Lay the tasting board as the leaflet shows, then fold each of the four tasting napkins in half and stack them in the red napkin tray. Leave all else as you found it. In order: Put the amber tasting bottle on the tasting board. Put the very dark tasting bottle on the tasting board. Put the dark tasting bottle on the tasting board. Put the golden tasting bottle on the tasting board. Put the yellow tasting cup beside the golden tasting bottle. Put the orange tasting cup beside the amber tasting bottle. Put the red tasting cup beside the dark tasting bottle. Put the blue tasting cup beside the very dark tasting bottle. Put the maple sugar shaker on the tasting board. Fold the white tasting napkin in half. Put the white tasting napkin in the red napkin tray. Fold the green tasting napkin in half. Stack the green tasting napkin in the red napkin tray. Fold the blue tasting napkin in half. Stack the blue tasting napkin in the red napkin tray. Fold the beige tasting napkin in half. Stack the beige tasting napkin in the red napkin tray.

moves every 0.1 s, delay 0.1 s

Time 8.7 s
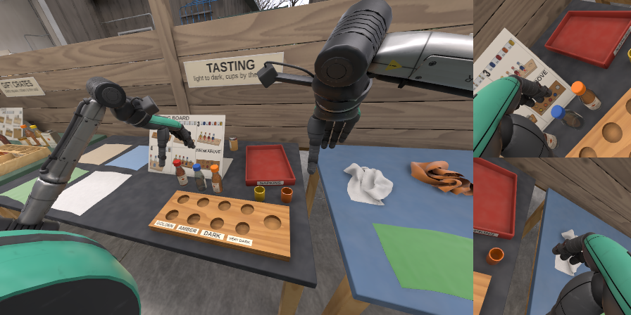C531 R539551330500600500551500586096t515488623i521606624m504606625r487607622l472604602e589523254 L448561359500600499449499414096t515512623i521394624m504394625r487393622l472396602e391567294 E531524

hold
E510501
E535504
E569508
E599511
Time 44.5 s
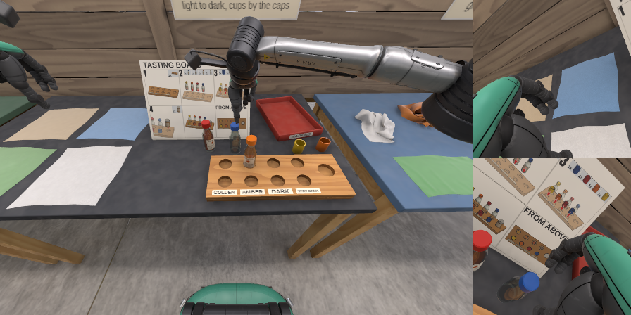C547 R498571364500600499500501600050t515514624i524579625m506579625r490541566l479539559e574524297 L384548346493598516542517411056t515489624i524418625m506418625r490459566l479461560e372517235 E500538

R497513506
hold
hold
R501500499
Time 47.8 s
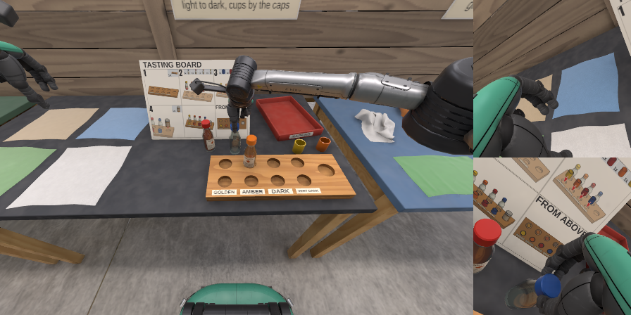C547 R497585366499600500500500600022t515527624i524563625m506564625r490540562l479539555e572530299 L384548346493598516541517411056t515489624i524418625m506418625r490459566l479461560e372517235 E500538

hold
R500496500m499484493r500501497l500501498
R500490500
R502482500
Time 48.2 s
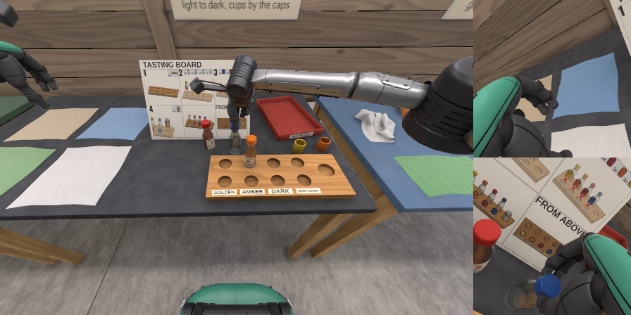C547 R497584366499600500500500600022t515527624i524563625m506564625r490541558l479540553e572530299 L384548346493598516541517411056t515489624i524418625m506418625r490459566l479461560e372517235 E500538

R506478499r499501499l500501499
R511477499
R518479500
R525484500m499485493r500501499l500501499
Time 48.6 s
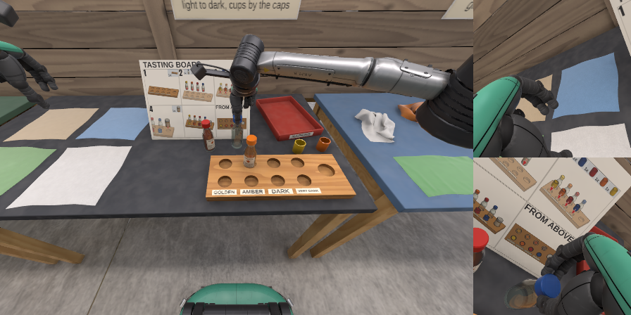C547 R501575366499600500500500600022t515527624i524563625m506564625r490542557l478541551e574526298 L384548346493598516541517411056t515489624i524418625m506418625r490459566l479461560e372517235 E500538

R530487499
R533490498
R535492496
R535495494
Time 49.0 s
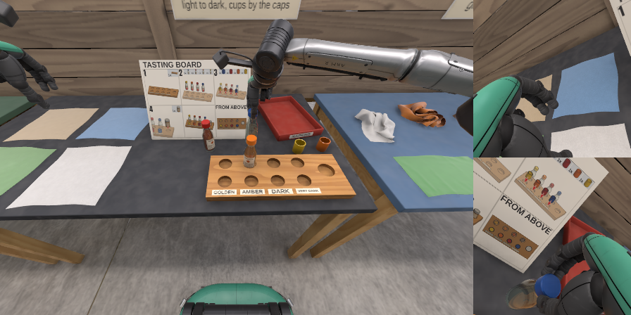C547 R514571365499600500500500600022t515527624i524563625m506564625r490543556l478542551e584525294 L384548346493598516541517411056t515489624i524418625m506418625r490459566l479461560e372517235 E500538

R536496493499501499500
R537497492
R537498490
R535500488
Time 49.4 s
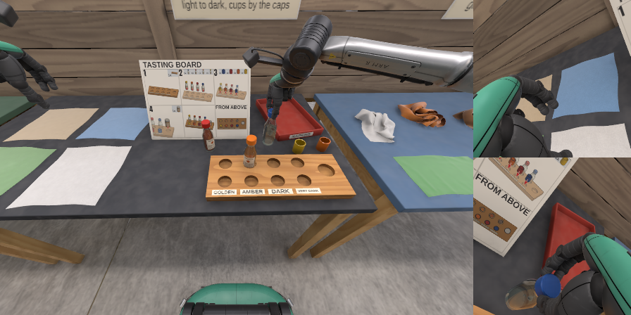C547 R529569362500600500501500600022t515527624i524563625m506564625r490543556l478542551e596525287 L384548346493598516541517411056t515489624i524418625m506418625r490459566l479461560e372517235 E500538

R534501487
R532502485
R530503483
R526504481
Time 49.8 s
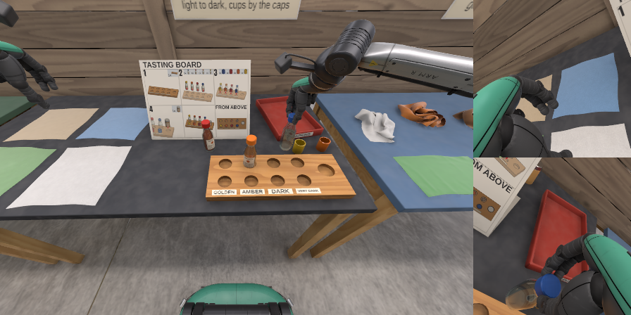C547 R543570356500600500501500600022t515527624i524563625m506564625r490543556l478542551e607527277 L384548346493598516541517411056t515489624i524418625m506418625r490459566l479461560e372517235 E500538

R522506480
R516507479
R511509479
R506508484
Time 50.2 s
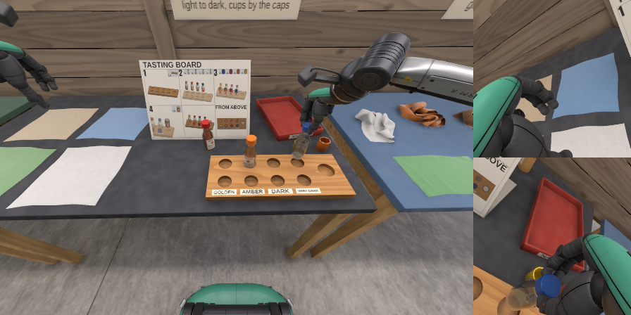C547 R552573348500600500501500600022t515527624i524563625m506564625r490543556l478542551e615530267 L384548346493598516541517411056t515489624i524418625m506418625r490459566l479461560e372517235 E500538

hold
R500500498
hold
hold
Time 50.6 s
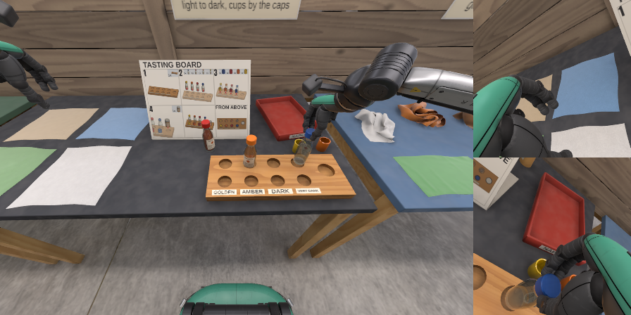C547 R553575344500600500501500600022t515527624i524563625m506564625r490543556l478542551e617531264 L384548346493598516541517411056t515489624i524418625m506418625r490459566l479461560e372517235 E500538

R499502501
R499505501
R499507501
R499507500
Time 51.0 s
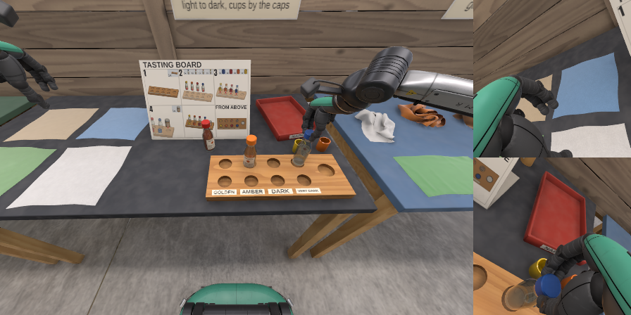C547 R553577345500600500501500600022t515527624i524563625m506564625r490543556l478542551e617532264 L384548346493598516541517411056t515489624i524418625m506418625r490459566l479461560e372517235 E500538

R499507499
R500506499
R501504500e500499500
R500503500e501498499
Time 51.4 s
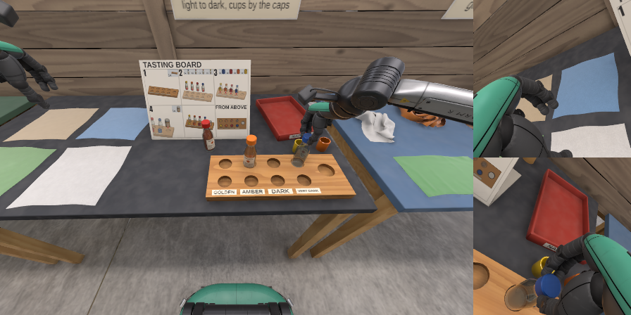C547 R552580345500600499501501600022t515527624i524563625m506564625r490543556l478542551e617532264 L384548346493598516541517411056t515489624i524418625m506418625r490459566l479461560e372517235 E500538

Re500500500
R500499500
hold
hold
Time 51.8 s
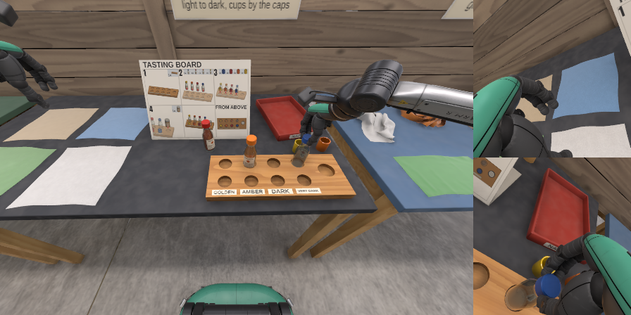C547 R552581345500600500501500600022t515527624i524563625m506564625r490543556l478542551e617532264 L384548346493598516542517411056t515489624i524418625m506418625r490459566l479461560e372517235 E500538

R500500500t502522493i497488496m500489496
Rt501508498i499496499m500496499
Rt500499500i500501500m500501500
Rt500499500i501501500
Rt500499500i500502500m500502500
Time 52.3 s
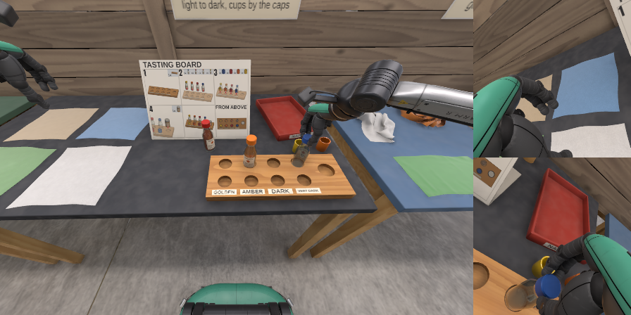C547 R552581345500600500501500600025t515525624i524564626m506566626r490543556l478542551e617532264 L384548346493598516541517411056t515489624i524418625m506418625r490459566l479461560e372517235 E500538

Rt500498500i500502500m500502500
Rt500495500i500507500m500505500r500499501l500499501
Rt500491500i500511500m500512499r500497503
Rt500491500i500512500m500513499r500498506l501498505
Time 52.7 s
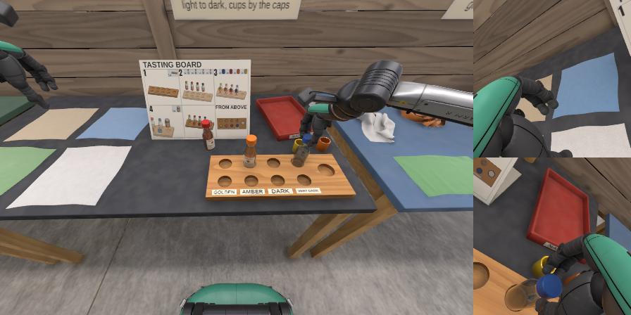C547 R552581345500600500501500600034t514521624i524569626m506570626r490542557l478541551e617532264 L384548346493598516541517411056t515489624i524418625m506418625r490459566l479461560e372517235 E500538

Rm500508500l501499504
Rm500502500r500500503l501499506
Rr500500502
Rt501500500i499500500r500500502l500499503
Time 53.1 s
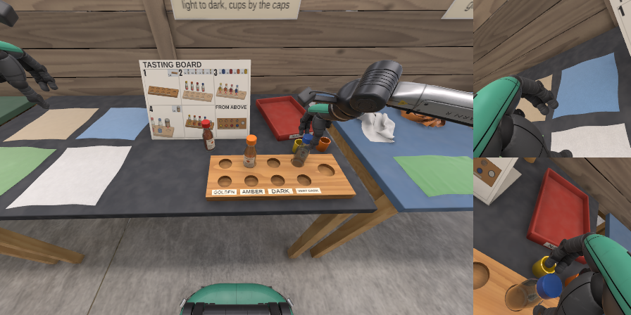C547 R552581345500600500501500600051t514514624i524579626m506580625r490540562l479539557e617532264 L384548346493598516541517411056t515489624i524418625m506418625r490459566l479461560e372517235 E500538

Rr500500502l500500502
Rr500500502
Rr500500502
hold
R500498499
R500493499
R499486500
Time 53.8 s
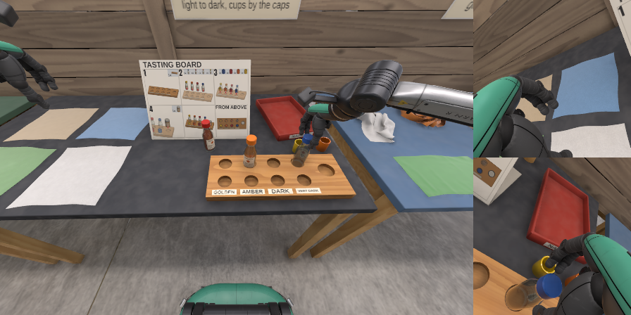C547 R552581345500600500501500600051t515514624i523579626m506580625r490540566l478539560e617532264 L384548346493598516541517411056t515489624i524418625m506418625r490459566l479461560e372517235 E500538

R495480503500499500500
R490477506
R483479510500498500500
R475483514
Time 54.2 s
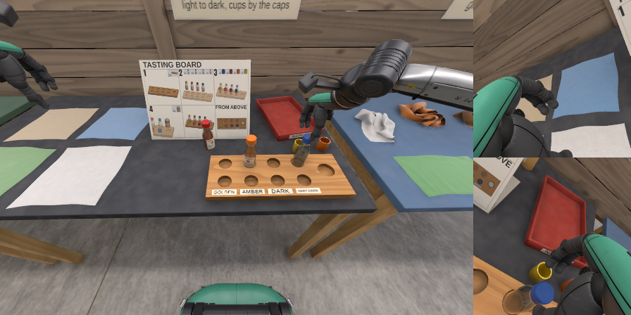C547 R550573346500600500500500600051t515514624i523579626m506580625r490540566l478539560e615530266 L384548346493598516541517411056t515489624i524418625m506418625r490459566l479461560e372517235 E500538

R469487516500498500500e479488526
R466490517
R463493517501498500500
R461495517501498500500
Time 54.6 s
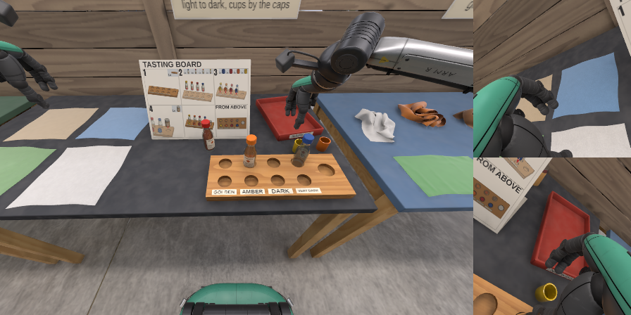C547 R538567353500600499497501600051t515514624i523579626m506580625r490540566l478539560e607525277 L384548346493598516542517411056t515489624i524418625m506418625r490459566l479461560e372517235 E500538

R460496516501498500500
R458497516501498500500
R457499515501498500500
R456500513500498501500
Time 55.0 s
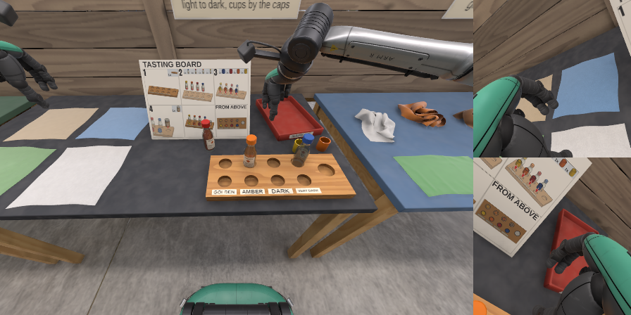C547 R521566360500600500494500600051t515514624i523579626m506580625r490540566l478539560e593523288 L384547346493598516542518411056t515489624i524418625m506418625r490459566l479461560e372517235 E500538

R456501512500498501500
R456502511501498500500
R457503510501498500500
R458503509501498500500
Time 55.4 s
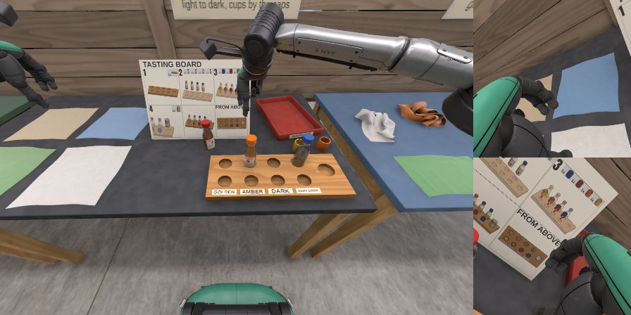C547 R502566366500600499491501600051t515514624i523579626m506580625r490540566l478539560e577523296 L384548346493598516542517411056t515489624i524418625m506418625r490459566l479461560e372517235 E500538

R460504507501498500500
R461506506501498500500
R464508505501498501500
R467509503
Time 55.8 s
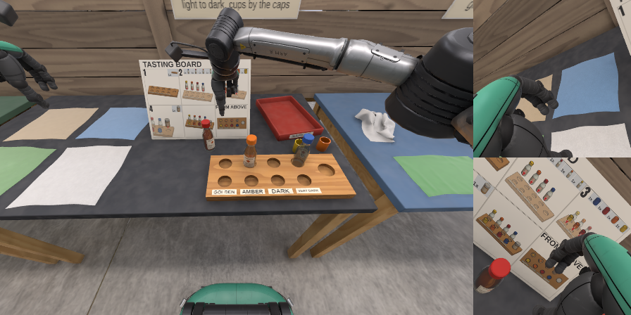C547 R485568369501600500488500599051t515514624i523579626m506580625r490540566l478539560e560524300 L384548346493598516542517411056t515489624i524418625m506418625r490459566l479461560e372517235 E500538

R473513502501499500500
R479515501500498500500
R488511500
hold
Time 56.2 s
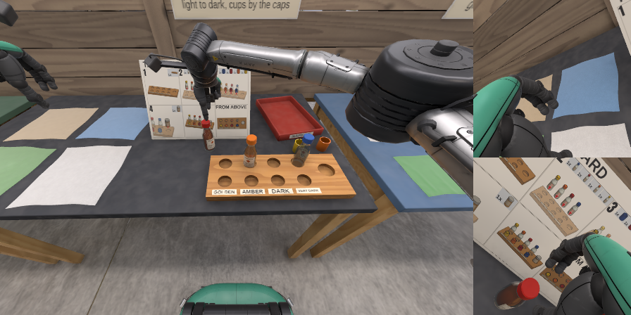C547 R473574371501600500486500599051t515514624i523579626m506580625r490540566l478539560e549527301 L384548346493598516542517411056t515489624i524418625m506418625r490459566l479461560e372517235 E500538

hold
R501499500
R500500500
R500505500
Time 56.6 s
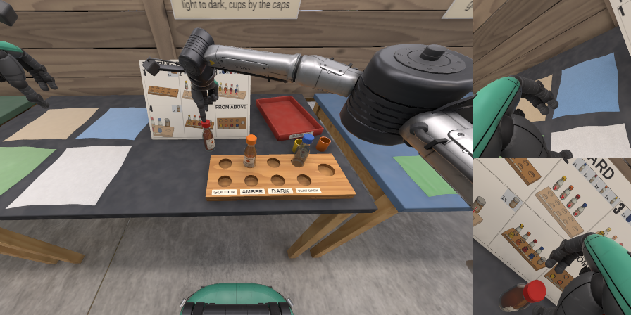C547 R472575371500600500485500599051t515514624i523579626m506580625r490540566l478539560e548527301 L384548346493598516541517411056t515489624i524418625m506418625r490459566l479461560e372517235 E500538

R501511500
R501515499501501500500
R501516499
R501515500
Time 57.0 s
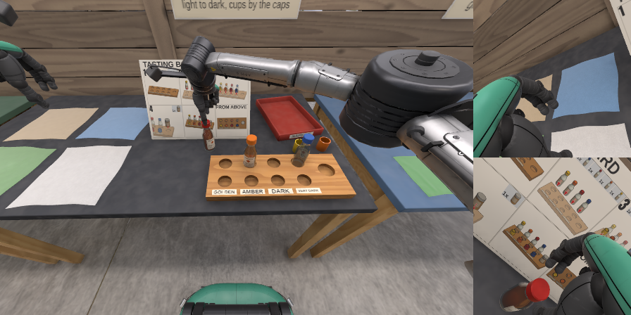C547 R472579371500600500486500599051t515514624i523579626m506580625r490540566l478539560e548529301 L384548346493598516542517411056t515489624i524418625m506418625r490459566l479461560e372517235 E500538

R501512500
R501508499
hold
hold
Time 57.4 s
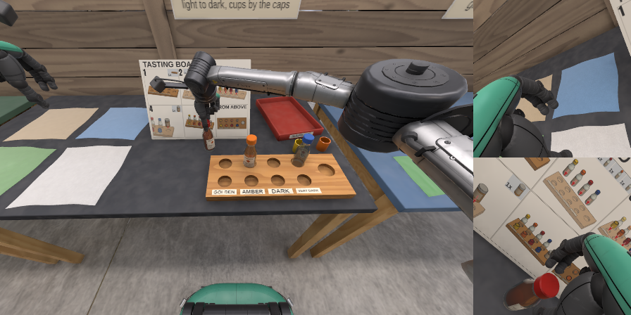C547 R472584370500600501486499599051t515514624i523579626m506580625r490540566l478539560e549531301 L384548346493598516541517411056t515489624i524418625m506418625r490459566l479461560e372517235 E500538

hold
Rt500505500i500495500m500495500
hold
Rt500505500i500494500m500495500
Rt500504500i500494500m500495500
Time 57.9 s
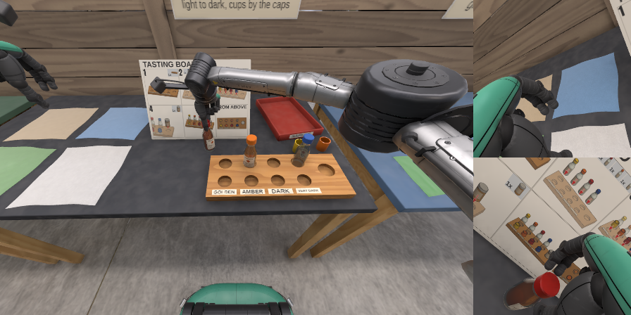C547 R472584370500600501486499599042t515518624i523575626m506575625r490540566l478539560e549531301 L384548346493598516541517411056t515489624i524418625m506418625r490459566l479461560e372517235 E500538

Rt500504500i500494500m500496500
Ri500494500m500496500
Rt500504500i500494500m501496500
Rt500504500i500494499m501496500
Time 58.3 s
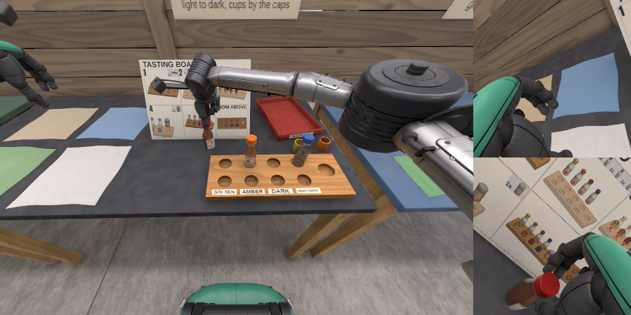C547 R472584370500600501486499599032t515522624i523568626m506570625r490540566l478539560e549531301 L384548346493598516541517411056t515489624i524418625m506418625r490459566l479461560e372517235 E500538

Rt500504500i500500499m500496500
Rt500499500m500495500
Ri500501500m500495500
Ri500501500m500495500
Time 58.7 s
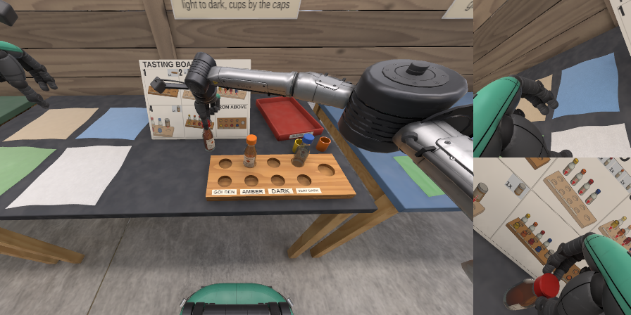C547 R472584370500600501486499599027t515524624i524567625m506565625r490540566l478539560e549531301 L384548346493598516541517411056t515489624i524418625m506418625r490459566l479461560e372517235 E500538

Rt500506499i500499500m500499499
Rt501515497i499495499m499496498r500500498l500500498
Rt501516496i499494498m499495497r500500497l501500497
Rt501514497i499493498m500492497r500500497
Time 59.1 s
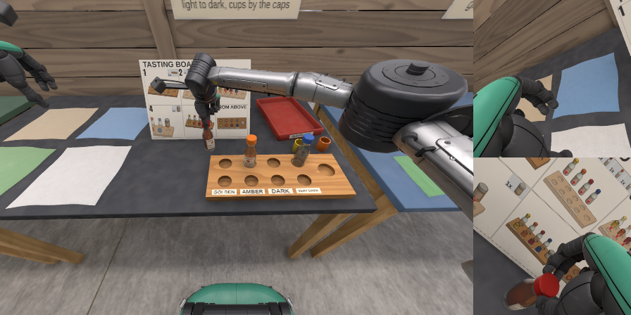C547 R472584370500600501486499599024t516527624i523567625m506564625r490540565l478539559e549531301 L384548346493598516541517411056t515489624i524418625m506418625r490459566l479461560e372517235 E500538

Rt501516496i499491498m500491496r500500497l501501497
Rt501519495i499490498m500489496r500500497
R500499500r500500497l500500498
Rt501520494i499489497m499488496r500500497l500500498
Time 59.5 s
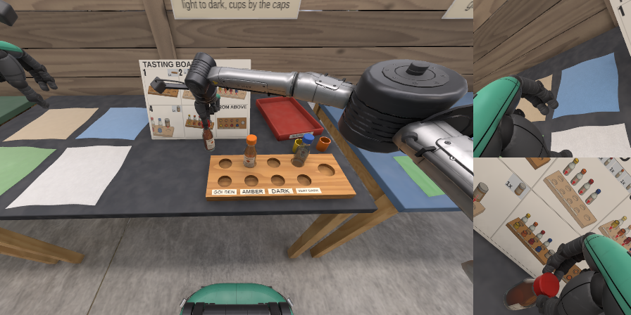C547 R472584370500600501486499599023t516527624i523566625m506563625r490540561l479540555e549531301 L384548346493598516541517411056t515489624i524418625m506418625r490459566l479461560e372517235 E500538

Rl500500498
R500496500
R500489500m500489495r500501498l500501498
R502482500t501522493
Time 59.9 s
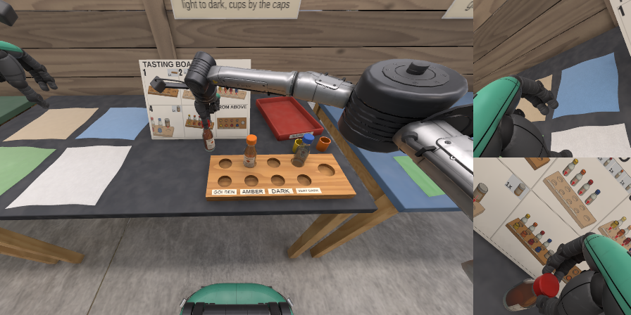C547 R472583370500600501486499599022t515527624i524565625m506563625r490540558l479540553e549531301 L384548346493598516541517411056t515489624i524418625m506418625r490459566l479461560e372517235 E500538

R507479499
R515480499i498489497r500501499l500501499
R521482500t502525492i498487496m499487494
R527486500t502528490i498486495m499486493r499502499
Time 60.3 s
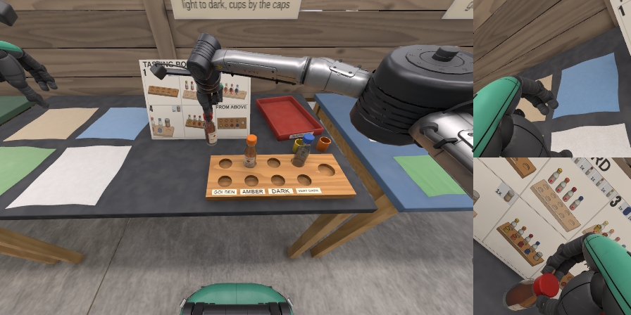C547 R476575370500600501486499599022t515527624i523565625m506563625r490541556l478542551e552528301 L384548346493598516542517411056t515489624i524418625m506418625r490459566l479461560e372517235 E500538

R531489499t503530489i498485495m500485493
R533492498
R534493498
R536494498
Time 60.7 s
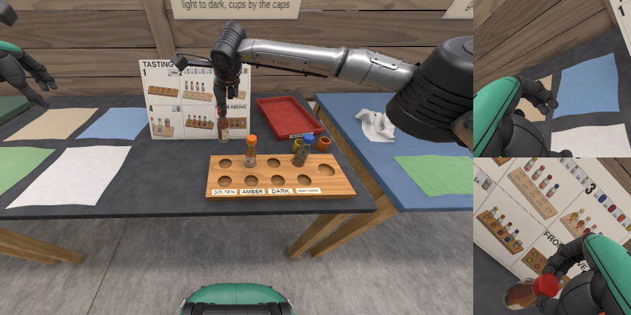C547 R489572370500600501486499599022t515527624i523565625m507563625r490543556l478542551e564525300 L384548346493598516541517411056t515489624i524418625m506418625r490459566l479461560e372517235 E500538

R537495496499500500500
R538496495
R538496494
R538497492
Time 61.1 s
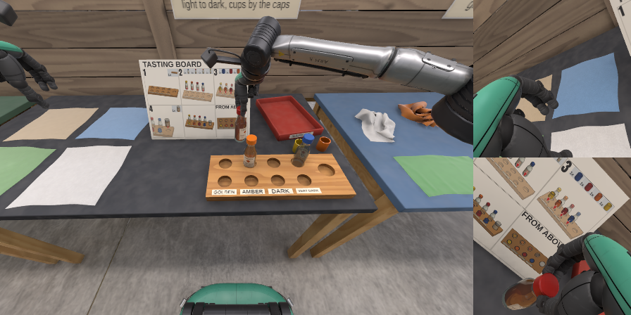C547 R505570368500600501486499599022t515527624i523565625m507563625r490543556l478542551e578525296 L384548346493598516541517411056t515489624i524418625m506418625r490459566l479461560e372517235 E500538

R537498490
R535500487
R533500484e529499481
R529501481e526499481
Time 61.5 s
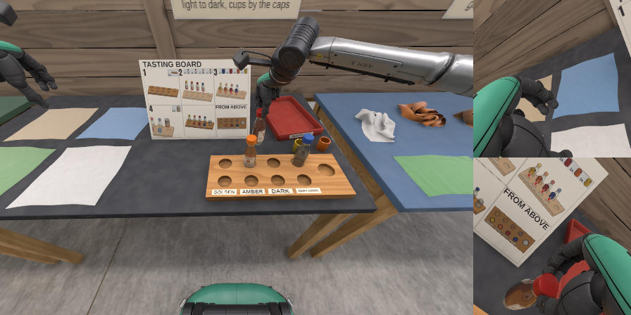C547 R521570363500600501486499599022t515527624i523565625m507563625r490543556l478542551e592526290 L384548346493598516541517411056t515489624i524418625m506418625r490459566l479461560e372517235 E500538

R524502478e524501481
R518505474e523504481
R513505473e519504483
R508506474e514502486
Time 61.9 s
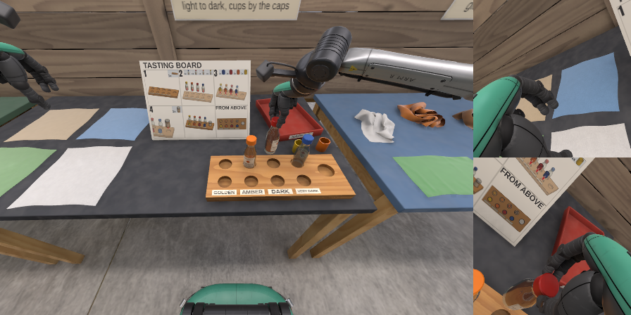C547 R530572354500600501486499599022t515527624i523565625m507563625r490543556l478542551e603527281 L384548346493598516541517411056t515489624i524418625m506418625r490459566l479461560e372517235 E500538

R503508476
R501506483
R500503492
R500500498
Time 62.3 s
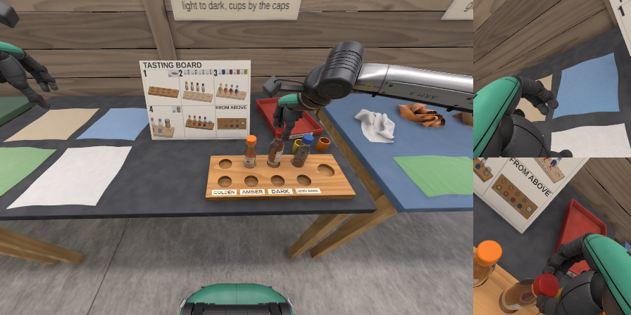C547 R532575345500600500486500599022t515527624i523565625m507563625r490543556l478542551e608528276 L384548346493598516541517411056t515489624i524418625m506418625r490459566l479461560e372517235 E500538

hold
hold
R501502500
R502506500
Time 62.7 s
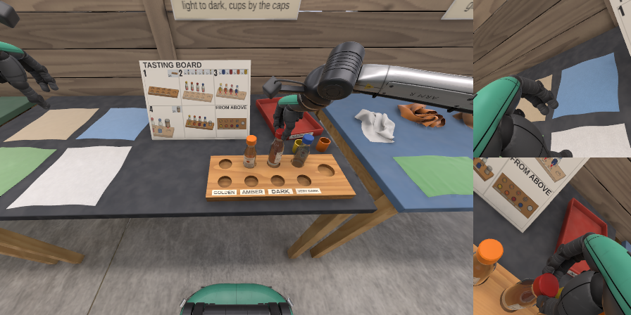C547 R532575345500600500486500599022t515527624i523565625m507563625r490543556l478542551e608528276 L384548346493598516541517411056t515489624i524418625m506418625r490459566l479461560e372517235 E500538

R502508500
R501507500
R500507500
R500506500
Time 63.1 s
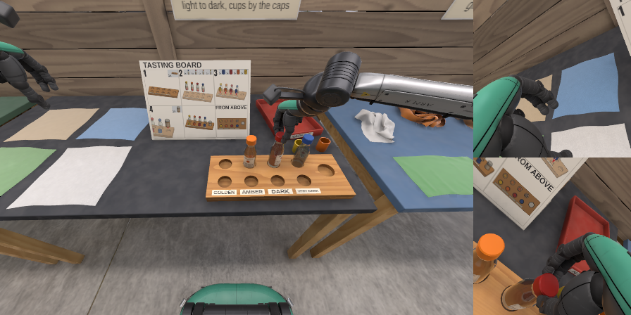C547 R532579345500600500486500599022t515527624i523565625m507563625r490543556l478542551e609530276 L384548346493598516541517411056t515489624i524418625m506418625r490459566l479461560e372517235 E500538

R500505500
R500503499
R500502499
hold
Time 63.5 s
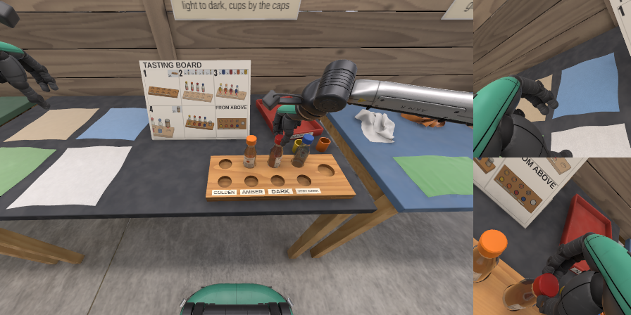C547 R532581345500600500486500599022t515527624i523565625m507563625r490543556l478542551e609531276 L384548346493598516541517411056t515489624i524418625m506418625r490459566l479461560e372517235 E500538

hold
Rt502516496i499493498m499492497
Rt500499500i500499500m500499500
Ri500501500m500501500
Rt500499500i500502500m500502500
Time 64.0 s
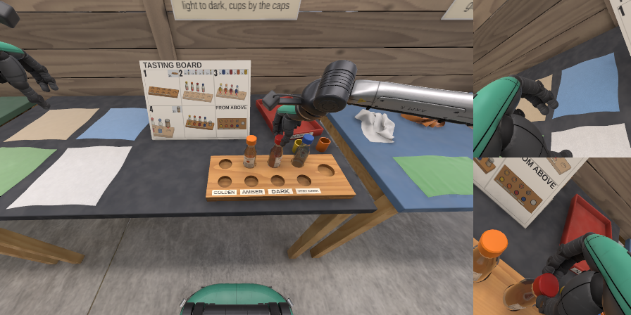C547 R532581345500600500486500599024t516526624i523565625m507563625r490543556l478542551e609531276 L384548346493598516541517411056t515489624i524418625m506418625r490459566l479461560e372517235 E500538

Rt500499500i500502500m500502500
Rt500498500i500503500m500503500
Rt500493500i500508500m500510500r500500503l501498502
Rt500490500i500512500m500514500r500499504l500499503
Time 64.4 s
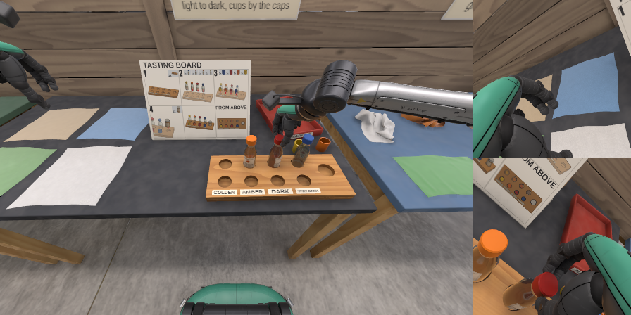C547 R532581345500600500486500599028t515524625i524568625m507566626r490543556l478542551e609531276 L384548346493598516541517411056t515489624i524418625m506418625r490459566l479461560e372517235 E500538

Ri500509500r500498507l501498506
Ri500504500m499505500l500499504
Rr500501503
Rr500500502l500500502
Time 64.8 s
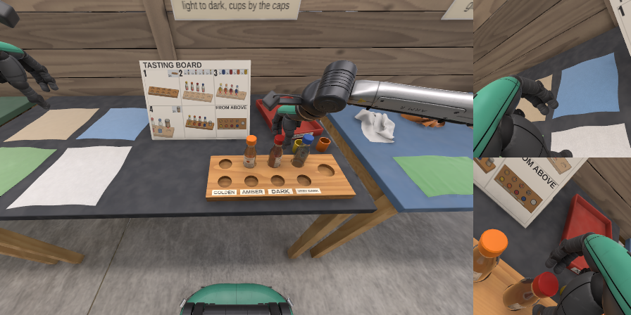C547 R532581345500600500486500599050t515514625i524579625m507579626r490541563l478540556e609531276 L384548346493598516541517411056t515489624i524418625m506418625r490459566l479461560e372517235 E500538

Rr500500502
hold
Rr500500501l501500501
Rr500499501
hold
R500495500
R500487500
